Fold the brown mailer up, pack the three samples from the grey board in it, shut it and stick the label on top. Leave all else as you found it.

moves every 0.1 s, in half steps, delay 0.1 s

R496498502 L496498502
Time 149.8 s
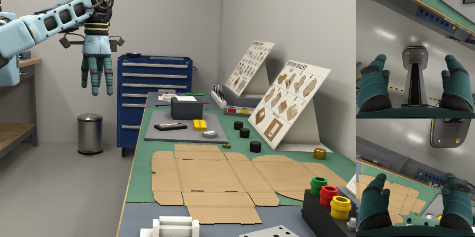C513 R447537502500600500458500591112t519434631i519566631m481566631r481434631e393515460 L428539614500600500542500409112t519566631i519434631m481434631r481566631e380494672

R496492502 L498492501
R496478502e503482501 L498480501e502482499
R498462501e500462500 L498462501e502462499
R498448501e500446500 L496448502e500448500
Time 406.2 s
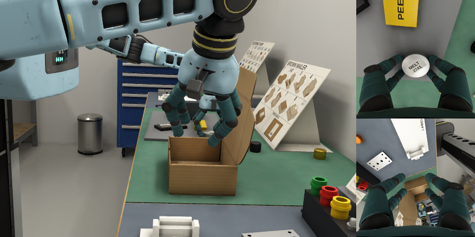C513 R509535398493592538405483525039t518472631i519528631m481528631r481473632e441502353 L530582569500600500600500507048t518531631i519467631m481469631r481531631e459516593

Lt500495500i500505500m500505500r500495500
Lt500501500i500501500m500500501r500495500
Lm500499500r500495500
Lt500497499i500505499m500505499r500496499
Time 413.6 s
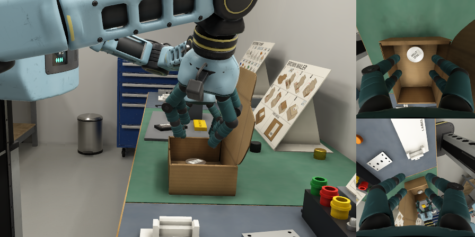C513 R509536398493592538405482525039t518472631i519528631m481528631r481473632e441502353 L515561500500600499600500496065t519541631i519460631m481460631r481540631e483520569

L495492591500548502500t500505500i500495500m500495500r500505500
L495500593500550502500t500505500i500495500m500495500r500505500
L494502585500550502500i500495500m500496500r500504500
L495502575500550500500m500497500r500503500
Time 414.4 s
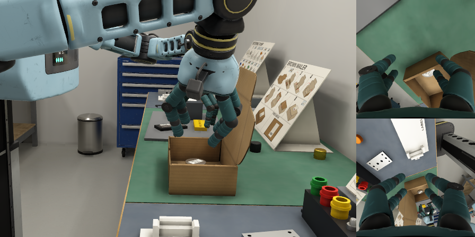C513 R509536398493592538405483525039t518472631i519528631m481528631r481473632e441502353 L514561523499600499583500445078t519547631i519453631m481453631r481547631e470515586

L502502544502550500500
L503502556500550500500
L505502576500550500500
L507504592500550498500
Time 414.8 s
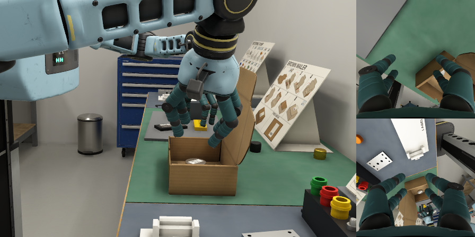C513 R509536398493592538405482525039t518472631i519528631m481528631r481473632e441502353 L515561531499600500565500424078t519547631i519453631m481453631r481547631e466512590

L510504606500550498500
L511504615500550498500
L512504619500550500500
L511504615500548500500
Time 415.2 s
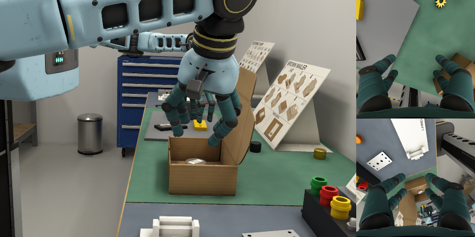C513 R509535398493592538405483525039t518472631i519528631m481528631r481473632e441502353 L517562546500600499545499411078t519547631i519453631m481453631r481547631e459509595

L508502586502536500500
hold
L500500518
hold
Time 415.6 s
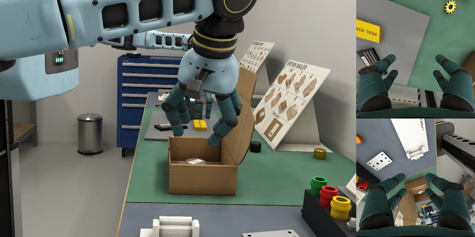C513 R509535398493592538405483525039t518472631i519528631m481528631r481473632e442502353 L518563559500600499528500404078t519547631i519453631m481453631r481547631e452505598

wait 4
L498498498
hold
hold
B500501505
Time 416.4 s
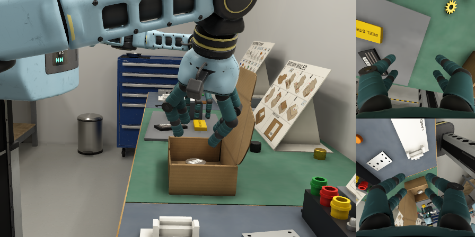C513 R509535398493592538405483525039t518472631i519528631m481528631r481473632e442502353 L518563559500600500527500404078t519547631i519453631m481453631r481547631e452505598

B500505518
B499511537
B499516553
B498518560
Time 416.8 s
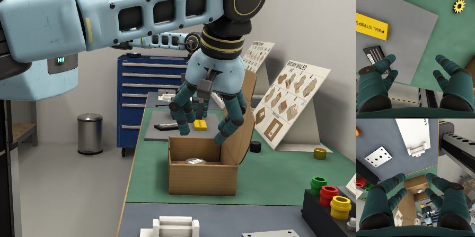C513 R512536404491592538404482520039t518472631i519528631m481528631r481473632e448502357 L514562565500600501532501405078t519547631i519453631m481453631r481547631e446505602

B499517557
B499513545
B499507527
L499496490500500500500
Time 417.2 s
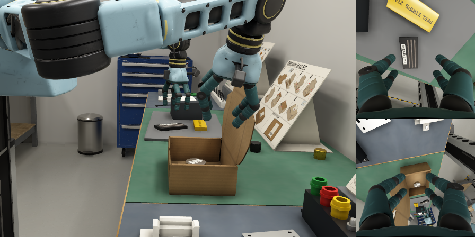C513 R523535432485592535402483504039t518472631i519528631m481528631r481473632e468502373 L497563591500600499547500412078t519547631i519453631m481453631r481547631e424505615

hold
hold
hold
hold
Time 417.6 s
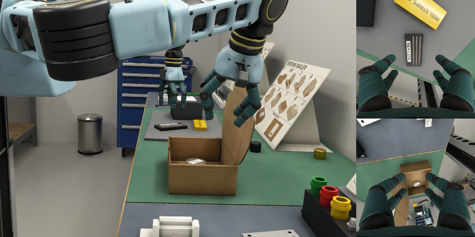C513 R523536431485592536402482503039t518472631i519528631m481528631r481473632e467502373 L497562590500600500548500412078t519547631i519453631m481453631r481547631e424505615

hold
hold
hold
hold
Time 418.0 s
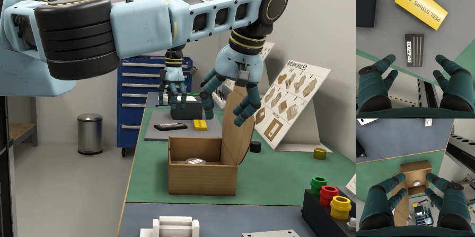C513 R523535432485592536402483503039t518472631i519528631m481528631r481473632e467502373 L497563591500600499548500412078t519547631i519453631m481453631r481547631e424505615

hold
hold
L498496504
L495494507
L495494507502500498500
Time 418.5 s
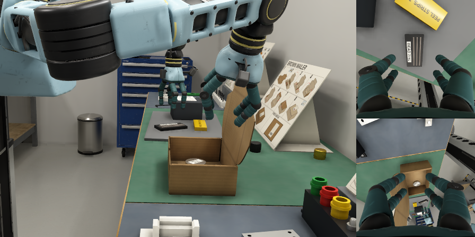C513 R523535432485592536402483503039t518472631i519528631m481528631r481473632e467502373 L497562591500600499548500412078t519547631i519453631m481453631r481547631e423505615

hold
hold
hold
hold
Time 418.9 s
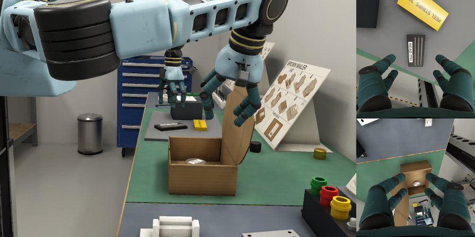C513 R523535432485592536402483503039t518472631i519528631m481528631r481473632e467502373 L496562592500600500548500412078t519547631i519453631m481453631r481547631e423505615

L498524500
L500548502t500498500i500501500m500501500r500499500
L500568502t500499500i500502500
L500570502
L498564500500500500500i500501500m500501500r500499500
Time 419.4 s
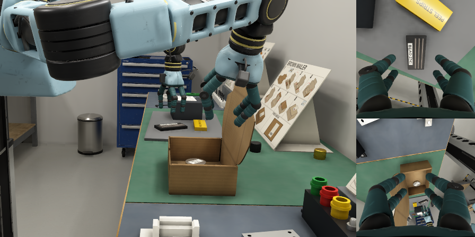C513 R523535432485592536402483503039t518472631i519528631m481528631r481473632e467502373 L496569592500600500548500412076t519546631i519454631m481453631r481547631e424507614

L498556500
L498552500
L498546500
L498534500
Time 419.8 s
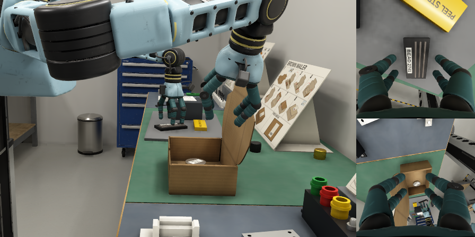C513 R523535432485592536402483503039t518472631i519528631m481528631r481473632e467502373 L497578592500600500548500412075t519546631i519454631m481454631r481546631e424509614

L498518500
hold
Lt500494500i500505500m500505500r500495500
hold
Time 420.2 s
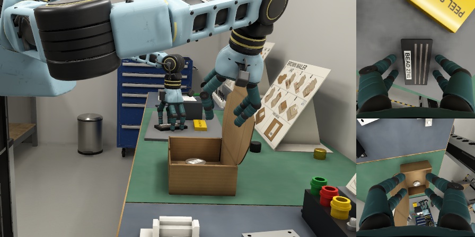C513 R523535432485592536402483503039t518472631i519528631m481528631r481473632e467502373 L497582592500600500548500412075t519546631i519454631m481454631r481546631e425510614

Lt500494500i500505500m500505500r500495500
Lt500494500i500505500m500505500r500495500
Lt500495500i500505500m500505500r500495500
Lt500495500i500505500m500505500r500495500
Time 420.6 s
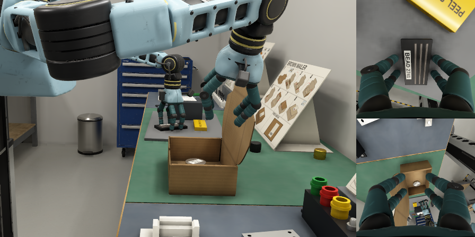C513 R523535432485592536402483503039t518472631i519528631m481528631r481473632e467502373 L497582592500600500548500412061t519537631i519460631m481460631r481540631e425510614

Lt500495500i500505500m500505500r500495500
Lt500495500i500505500m500505500r500495500
Lt500495500i500505500m500505500r500495500
Lt500501500i500500499m500505500r500495500
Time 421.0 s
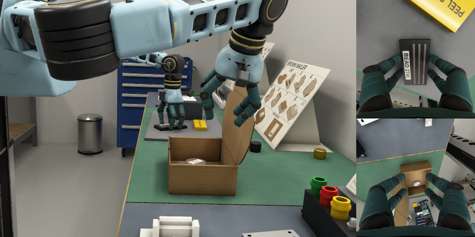C513 R523535432485592536402483503039t518472631i519528631m481528631r481473632e467502373 L497582592500600500548500412052t519533631i519464631m481465631r481534631e425510614

Lt500498500i500504500m500504500r500497500
Lt500492499i500512498m500511498r500489498
Lt500487497i500520496m500519496r500482496
Lt500486497i500521495m500521495r500479495
Li500521496
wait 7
L498496500
L498486500
L498472500
L498454500
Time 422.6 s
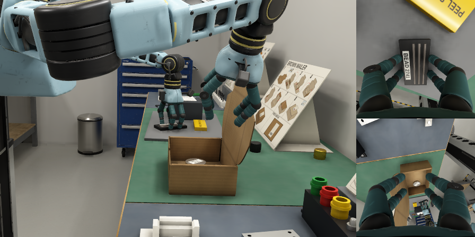C513 R523535432485592536402483503039t518472631i519528631m481528631r481473632e467502373 L497582592500600500548500412049t519531630i519466631m481467631r481532631e425510614

L496440499
L498428500
L498426498
L498444500
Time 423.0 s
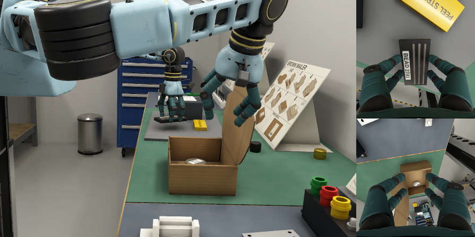C513 R523535432485592536402483503039t518472631i519528631m481528631r481473632e467502373 L496572592500600500548500412049t519531630i519466631m481467631r481532631e423507614

hold
hold
L498496500
hold
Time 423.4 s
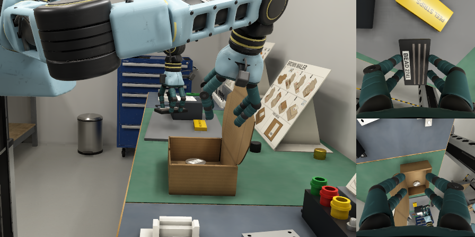C513 R523536432485592536402483503039t518472631i519528631m481528631r481473632e467502373 L496567592500600500548500412049t519531630i519466631m481467631r481532631e423506615

hold
L506496454500490500500
L513494411500480500500
L520492374500472500500
L522492360500470500500
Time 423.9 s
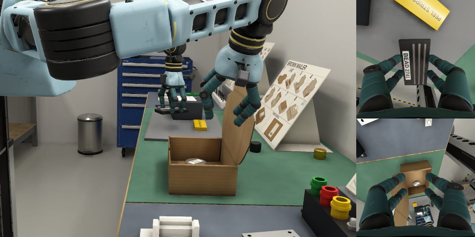C513 R523535432485592536402483503039t518472631i519528631m481528631r481473632e467502373 L498566585500600500553500415049t519531630i519466631m481467631r481532631e428509613

L520492357500468500500
L520492357498468500500e592534457
L520492357498468500500e593536449
L520492357498468498500e596532440
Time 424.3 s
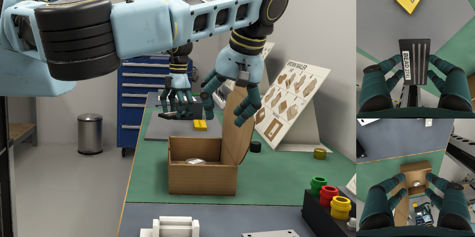C513 R523536432485592536402483503039t518472631i519528631m481528631r481473632e467502373 L501565565500600501565501424049t519531630i519466631m481467631r481532631e439514609

L520492357500468500500
L520492357500468500500
L520492357500468500500
L518492357498468498500
